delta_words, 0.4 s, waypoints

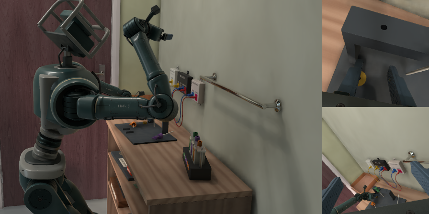R -11 83 1560, 37 7 92, 87 31 -38, 110. L -49 638 2253, 65 71 29, 41 -1 -91, 40. Base. Camera 689, 1 24 97, 100 -5 0

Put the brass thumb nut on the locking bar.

R right 0 L left 33 up 29 away 3 tipnear 7 ccw 13 tipleft 13 B500500500
